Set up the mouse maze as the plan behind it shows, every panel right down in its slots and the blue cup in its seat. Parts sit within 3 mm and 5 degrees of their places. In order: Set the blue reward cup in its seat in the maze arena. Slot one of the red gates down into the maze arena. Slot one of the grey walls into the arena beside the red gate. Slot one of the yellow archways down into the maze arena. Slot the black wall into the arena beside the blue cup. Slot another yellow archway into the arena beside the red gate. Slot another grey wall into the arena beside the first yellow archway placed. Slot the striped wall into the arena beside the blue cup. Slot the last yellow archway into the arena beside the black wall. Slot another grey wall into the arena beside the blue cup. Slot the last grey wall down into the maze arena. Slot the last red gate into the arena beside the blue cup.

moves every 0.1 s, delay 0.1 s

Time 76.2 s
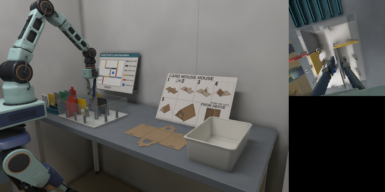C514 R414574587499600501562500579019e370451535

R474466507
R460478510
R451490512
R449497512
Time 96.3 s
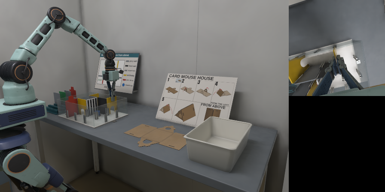C514 R450584575501600501579500438003e384463546

hold
hold
R500501500500500500513
hold
hold
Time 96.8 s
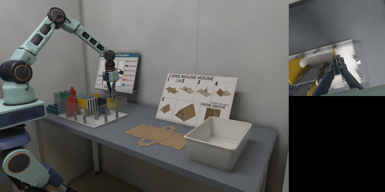C514 R450585575500600501579500438018e384463546

hold
hold
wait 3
R500488500
R499476501
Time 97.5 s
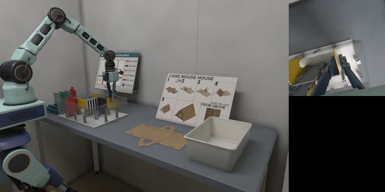C514 R450584575500600501579500438019e384462545

R493463503501499500500
R484458507500497500500
R471467513500492500500
R459481520500486500500
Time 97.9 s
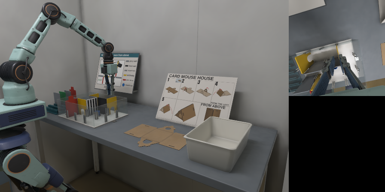C514 R443567578501600502582500443019e376455539

R454493522499483500500
R456498520499482501500
R457500520499480501500
R457500520500480501500
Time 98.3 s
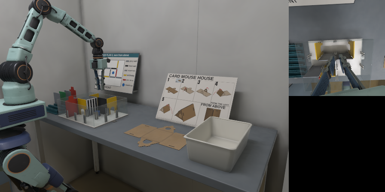C514 R426565586501600501593500464019e367451535

R455500521500481501500e483496499
R456500521500481500500
R456500521500480500500
R457500521500480500500
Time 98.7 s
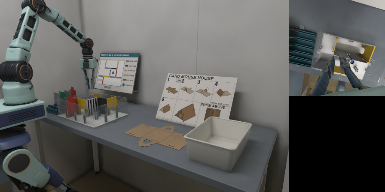C514 R406565595501600501600499492019e360449534

R457500520500481501500
R456500520500481501500
R457500520500481500500
R456500521500481500500
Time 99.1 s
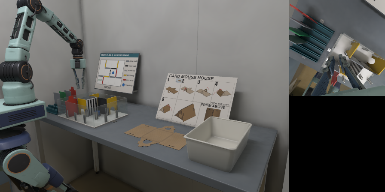C514 R388565603500600501598500521019e356449535

R456500521500481501500
R456500520500480501500
R456501521500480500500
R457501520500481500500
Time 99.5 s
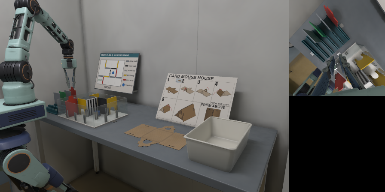C514 R369565612500600500587500549019e351451539

R456500521500481501500e487507512
R456501520500481501500
R456505521500483500500
R458510520500486500500
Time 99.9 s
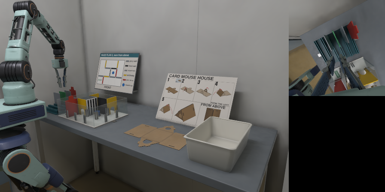C514 R347566621500600500568500573019e346454545

R469515515501491501500
R483516508
R495509502
R499503500
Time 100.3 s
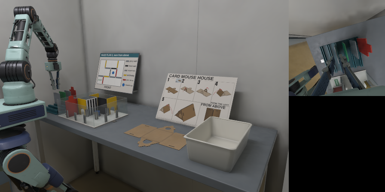C514 R338572626500600500562500579019e343458550

R500500500500500500500
hold
hold
R501507500
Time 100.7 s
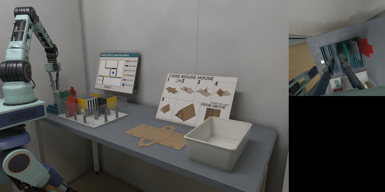C514 R338572626500600500562500579019e343458550

R501516500
R500523500
R500526499501500500500
R500522499
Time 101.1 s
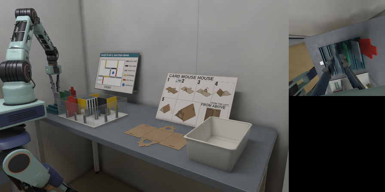C514 R338579626500600500562500579019e343461553

R500515500
R500508500
hold
hold
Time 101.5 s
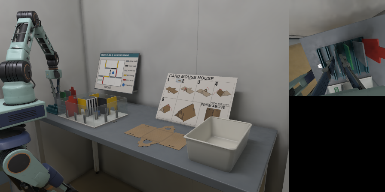C514 R338585625500600501562500579019e343462555

R500499500500500500481
hold
hold
hold
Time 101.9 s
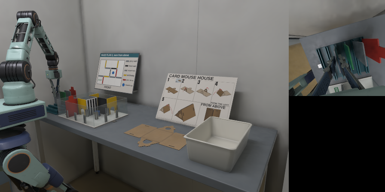C514 R338585625500600501562500579004e343462555

hold
hold
hold
hold
R500490500
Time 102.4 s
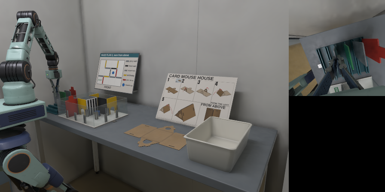C514 R338585625500600501562500579003e343462555

R500479500
R500465500
R500454500
R500447501e499485480
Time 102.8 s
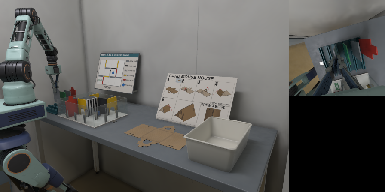C514 R338571625500600501562499579003e344457549

R501447500
R505449496
R513454489
R524469479
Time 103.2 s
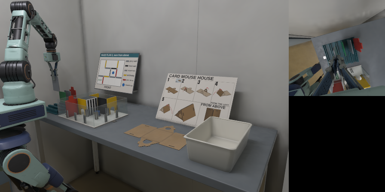C514 R342547622500600502562499579003e345451539

R534484470
R540494465
R541498464
R540500464
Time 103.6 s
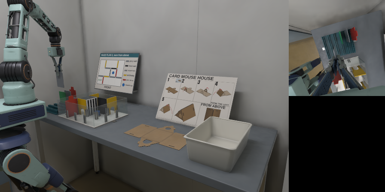C514 R359545608499600502562499579003e350445526

R540500464
R540500464499500500500
R540500465
R540500465
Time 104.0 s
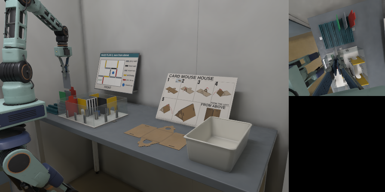C514 R374545594499600501562499579003e354441515

R540500465
R540500464
R539500465
R540500464
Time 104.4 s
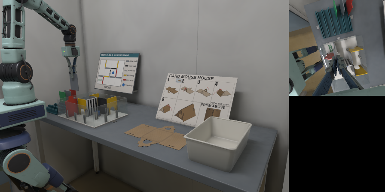C514 R394545577499600501562499579003e355440507

R540499464
R540500465
R540502465
R538508467
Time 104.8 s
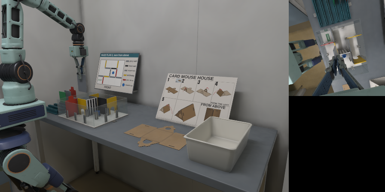C514 R409545564499600501562500579003e357440503

R533515471
R522519481
R510517491
R502510498
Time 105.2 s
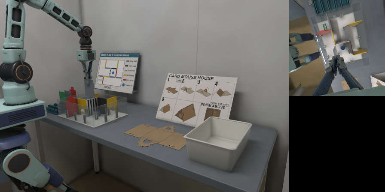C514 R419552555499600501562500579003e360440506

hold
hold
hold
R500504500
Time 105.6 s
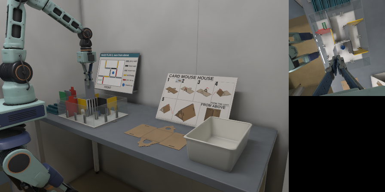C514 R419553555500600501562499579003e360440507

R500509500
R500517500
R500525500
R500531500e507505520
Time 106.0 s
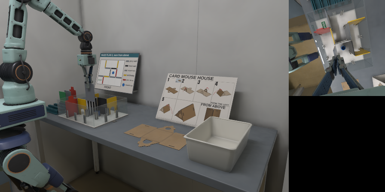C514 R419562555499600501562500579003e362441510

R500533500
R499527501
R500519499
R500516499
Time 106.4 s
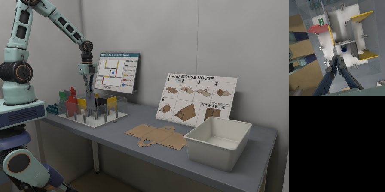C514 R420573555500600501562500579003e365444518

R499517500
R500522500
R500525500
R500520500
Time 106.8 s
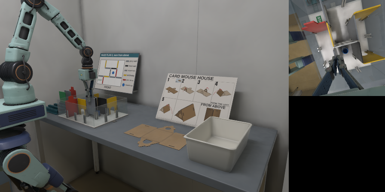C514 R419581555500600501562500579003e369446524

R500512500
hold
hold
hold
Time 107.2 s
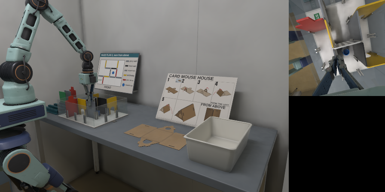C514 R419584555500600501562500579003e371447526

R500501500500500500513
hold
R500500500
hold
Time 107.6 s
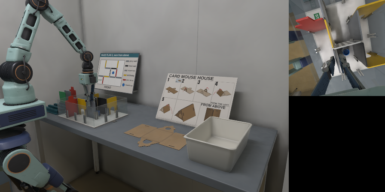C514 R419585555500600501562500579019e371447526

hold
hold
R500489500
R499477501
R496464505
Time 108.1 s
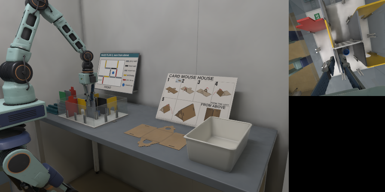C514 R419581555500600501562499579019e369446523

R491458512
R482467525
R473480537
R468492544
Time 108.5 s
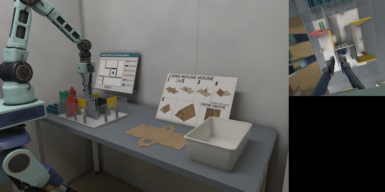C514 R412566565500600501562499579019e362443516

R466498544
R467500544
R468500544
R467500544e491507523
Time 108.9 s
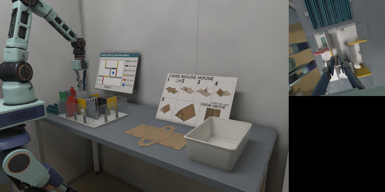C514 R397565584500600500562500579019e359444524

R467501543
R467501544
R468500544
R468500544
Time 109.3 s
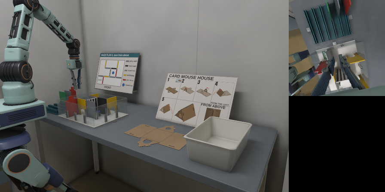C514 R385565601500600500562500579019e355448534

R467500544
R467500544
R467501544
R467501544e486519528
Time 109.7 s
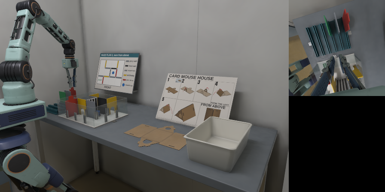C514 R370565619500600500562500579019e351455546

R468502543e485521527
R468505543
R471510539
R481515527
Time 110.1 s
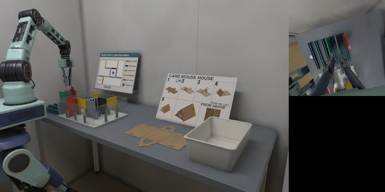C514 R355567640500600500562500579019e345466558

R490516514
R498509505
R500503501
hold
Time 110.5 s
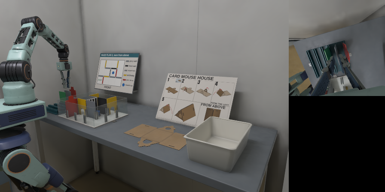C514 R352572643500600500562500579019e344469562

hold
R501507500
R501515500
R500523500
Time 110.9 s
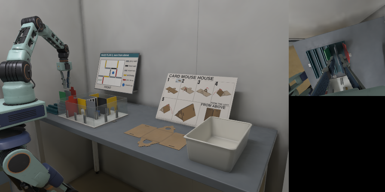C514 R352575643499600501562500579019e344470563

R500525499
R500522500
R500516500
hold
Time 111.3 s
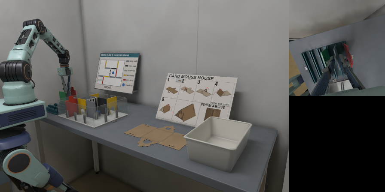C514 R352584643499600501562500579019e344474565

R500503500
hold
R500500500500500500481
hold
